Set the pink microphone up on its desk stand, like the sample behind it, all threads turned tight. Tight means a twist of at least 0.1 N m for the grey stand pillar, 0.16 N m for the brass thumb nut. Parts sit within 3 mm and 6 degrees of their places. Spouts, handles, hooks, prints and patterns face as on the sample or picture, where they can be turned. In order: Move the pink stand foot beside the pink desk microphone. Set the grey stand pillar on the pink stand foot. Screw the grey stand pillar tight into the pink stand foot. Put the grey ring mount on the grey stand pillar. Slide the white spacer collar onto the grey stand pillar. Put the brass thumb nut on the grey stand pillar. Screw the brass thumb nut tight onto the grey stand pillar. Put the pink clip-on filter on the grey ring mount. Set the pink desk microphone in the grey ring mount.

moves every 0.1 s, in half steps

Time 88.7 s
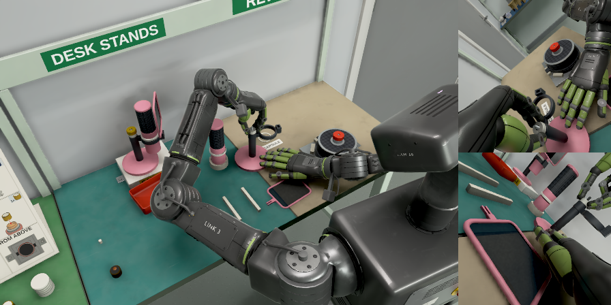C545 R532720434472593523417465543030t556604575i527644597m504655600r483645598l460622585e638699436 L506682452501600503415503447014t515469625i524441626m506440626r490457556l478459551e462668378

L499498502t500504500i500496500m500496500
L499480502t500509499i500489499m500489499r500501502l500501501
L498464504500496500500t500500499i500498500m500498500r500502503l500500503
L492470512500480500500t500509499i500489500m500490499r500502506l500501503
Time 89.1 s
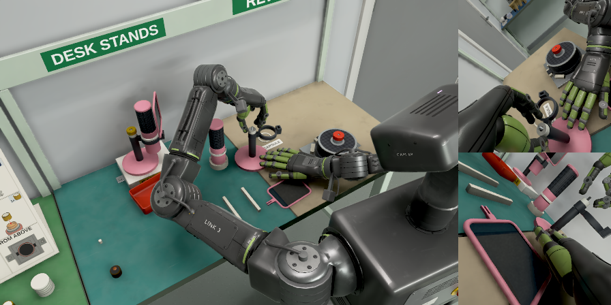C545 R532720434472593523417465543030t556604575i527643597m504655600r483645598l460622585e638699436 L506678452501600503416503446027t516475625i524433625m506432626r490458558l478459552e462666379

Ri499488511 L482488522500462500500t500506500i500493500l501502506
L475508528498450499500t499506500l500501504
L474518529498444499500m500498500r500500502l500500503
L474524529500442500500r500500502l500500502
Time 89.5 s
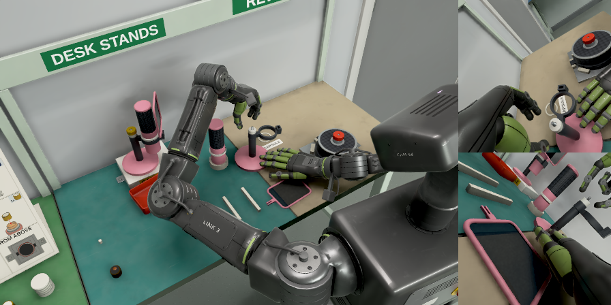C545 R532720434472593523417465543030t556604575i527643597m504655600r483645598l460622585e638699436 L501678457500600502439502421039t515480624i524426625m506426625r490460562l478460557e461665377

L476524530500440500500r500500502l501501503
L477524529500440500500r500500502e498496499
L477524529500440500500r500500502e501494503
L476524530500442500500
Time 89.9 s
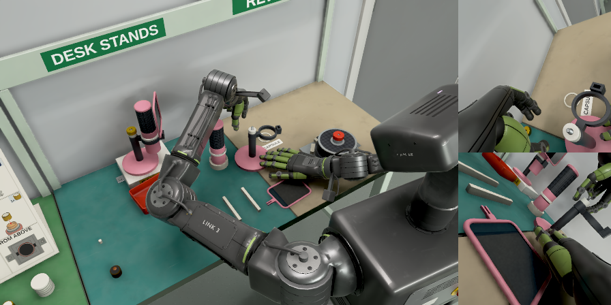C545 R532720434472593523417465543030t556604575i527643597m504655600r483645598l460622585e638700436 L496683463499600502480502402039t515481624i524426625m506426625r490460565l479461560e460665377

Rm505470524 L476524530498442499500
Ri499488512 L477524529498440499500
L477522529500440500500
L478522527500440500500
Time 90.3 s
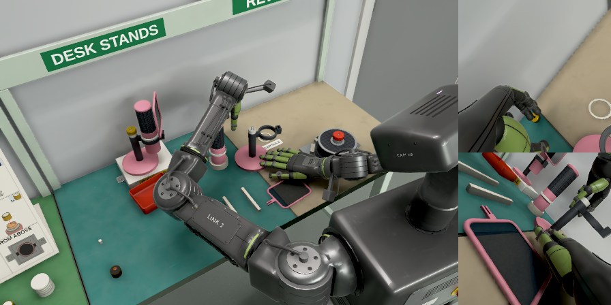C545 R532720434472593523417465543031t556604575i527644596m505655600r483645598l460622585e638700436 L490689469499600501525501403039t515481624i524426625m506426625r490460566l479461560e464665381

L478522527501442498500
Rm504469524 L478522527501442498500
L478522527500440500500
L478522525500440500500e542492537
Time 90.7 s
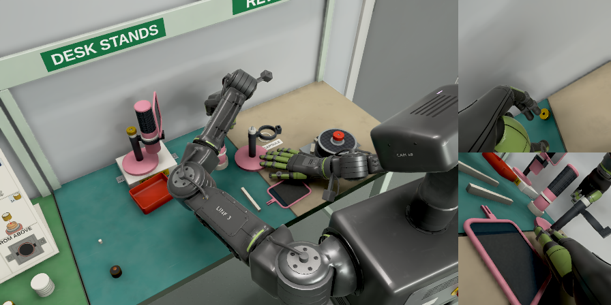C545 R532720434472593523417465543031t556604575i527644596m504655600r483645598l460622585e638700436 L486693475499600501564501423039t515481624i524426625m506426625r490460566l479461560e471666388

Ri499487512 L478524525500440500500
L478522527498440499500
L478520525498442499500
L480520521500448500500
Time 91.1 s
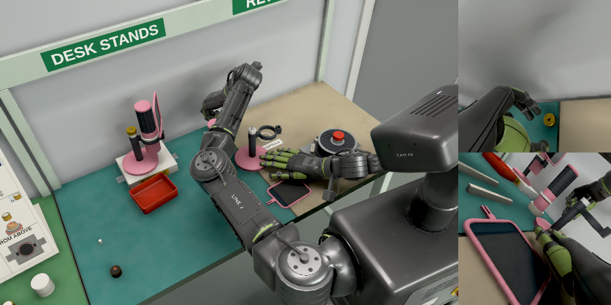C545 R532720434472593523417465543030t556604575i527643597m505655600r483645598l460622585e638700436 L481698480500600500591500459039t515481624i524426625m506426625r490460566l479461560e484664397

L484518519500456500500
L486514515500466500500
L490508511500476500500
L493504505
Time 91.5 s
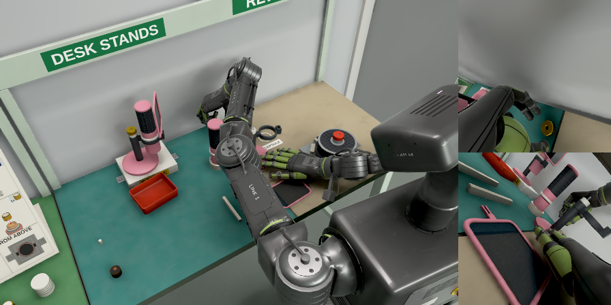C545 R532720434472593523417465543030t556604575i527643597m505655600r483645598l460622585e638700436 L478701484500600500599500485039t515481624i524426625m506426625r490460566l479461560e497661404

hold
Ri498487512 L498500499500500500500
hold
L497504501
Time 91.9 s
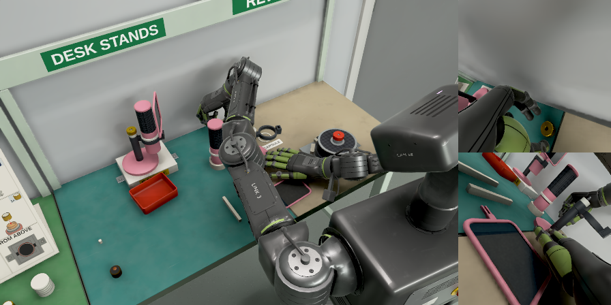C545 R532720434472593523417465543030t556604575i527643597m505655600r483645598l460622585e638700436 L478701484500600500599500486039t515481624i524426625m506426625r490460566l479461560e498661404

L496514503
L498524504
L499528502
L499526502t500495500i500505500m500505500
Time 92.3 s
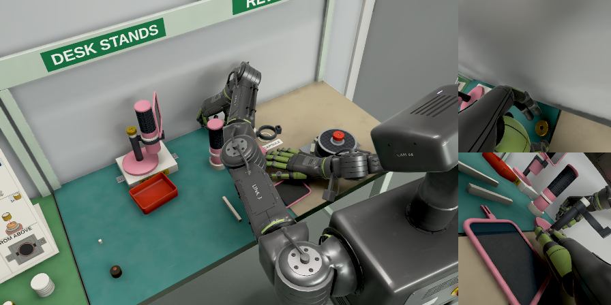C545 R532720434472593523417465543030t556604575i527643597m505655600r483645598l460622585e638700436 L478706484500600500599500486039t515481624i524426625m506426625r490460566l479461560e499663404

L497522501
Ri498488512 L497518501t500495500m500505500
L497512501t500496500i499505500m500505500
L500504500t500496500i500505500m500505500
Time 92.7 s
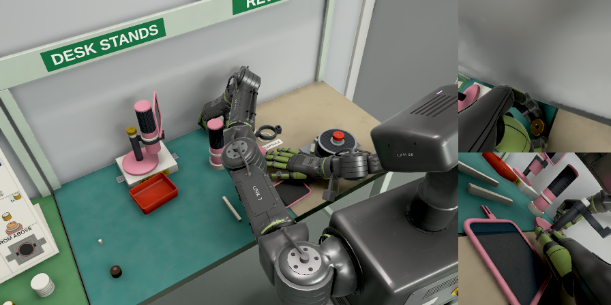C545 R532720434472593523417465543030t556604575i527644597m504655600r483645598l460622585e638700436 L478709484500600500599500486027t515475624i524432625m506433625r490460566l479461560e499665404

Lt500496500m500505500
Lt500495500i500505500m500505500
Lt500495500i500505500m500505500
Lt500495500i500505500m500501500
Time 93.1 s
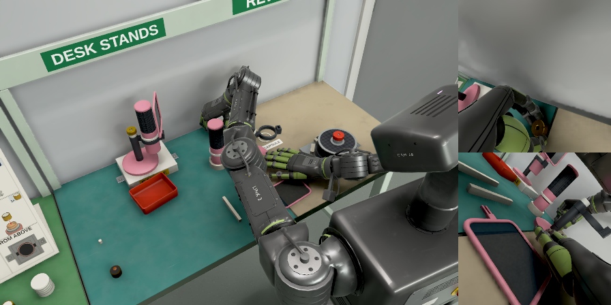C545 R532720434472593523417465543030t556604575i527644597m504655600r483645598l460622585e638700436 L478709484500600500599500486020t515472625i524438626m506437626r490460566l479461560e499665404

L497498501t500498499i500501500m500501499
L497484501t501492498i499502499m500504498r500500499l500499499
L500464500t501486496i498505498m500507497r500500497l501500497
L504448496502508501500t501488497
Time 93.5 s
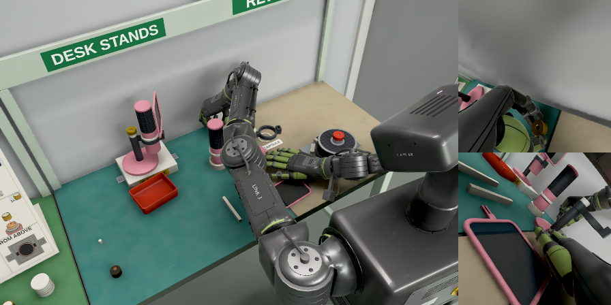C545 R532720434472593523417464543030t556604575i527644597m505655600r483645598l460622585e638700436 L478704484500600500599500485018t515471624i524438625m506437625r490460564l479461558e499663404

L508440488502518501500t501488497r500500497l501500497e448484483
Ri499488511m503470524 L514426480500534500500r500500497l501500497e431478472
L522414473498546499500t501488497
Ri499487511 L526408466500552500500t501487496i499506498m500507497r500500497l500500498
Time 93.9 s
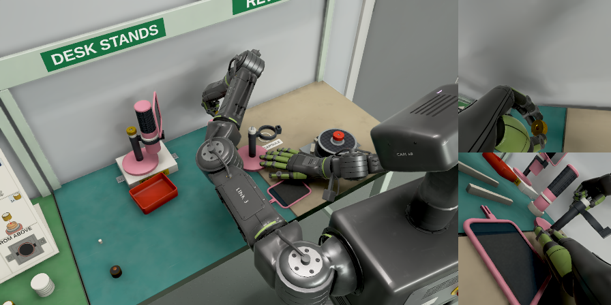C545 R532720434472593523417465543030t556604575i527643597m504655600r483645598l460622585e638700436 L482687479499600500591501459018t515471624i523438625m506438625r490460561l480461555e486658399

L531412460500554500500t501485496i499507498m500508497r500500497l500500498
L542424452498552499500t501484495i499508498m500509497l500500498
Ri499486513 L551440443498548499500r500499498l500499498
L558466433501548498500
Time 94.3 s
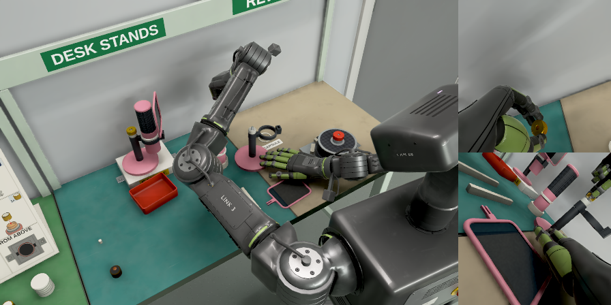C545 R532720434472593523417465543030t556604575i527643596m504655600r483645598l460622585e638700436 L492672468499600501569501428017t515470624i524438626m507438626r491460558l479460552e474655391

L563488429501546498500e456510462
L558500433498542499500r499499499l500499499e463494466
L551500443498536499500e469488469
L541500458498528499500
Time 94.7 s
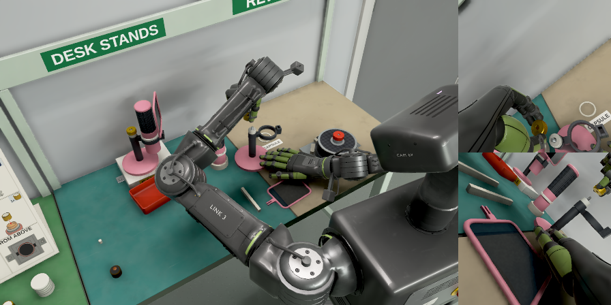C545 R532720434472593523417465543030t556604575i527643597m504655600r483645598l460622585e638700436 L504671453499600501545502411017t515470624i524438626m507438626r490459557l478459552e466655383

Ri499486513 L528504471496520498500r500499499l500499499
Rm504470524 L515502488499512497500
Ri499486514
L499500502498500499500
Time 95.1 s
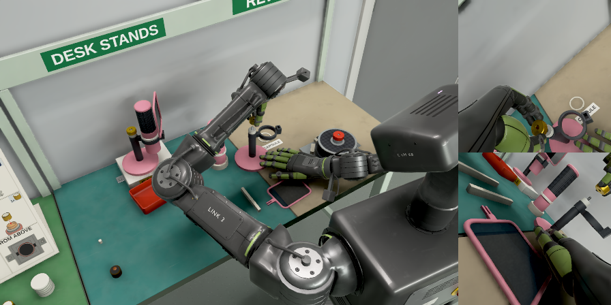C545 R532720434472593523417465543030t556604575i527644597m504655600r483645598l460622585e638700436 L507672451500600501538501407017t515470624i524438626m507438626r490458556l478458551e464656382

Ri499486513
Ri499486513 L499502502
Ri499487513 L498510504
Ri499486513 L500518504501500498500
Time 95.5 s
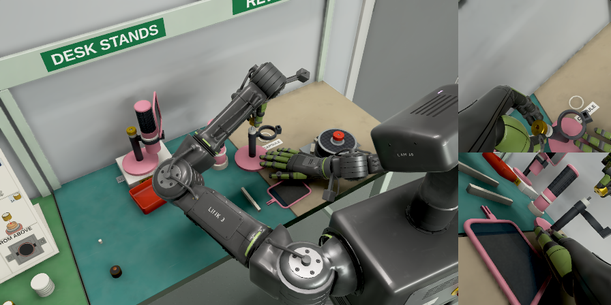C545 R532720434472593523417465543030t556604575i526644597m504655600r483645598l460622585e638700436 L507673451500600500538500407017t515470624i524438626m507438626r490458556l478458551e464656382

L498516504
Ri499488512 L494512504
Ri499487512m505470524 L491510504
L493510505
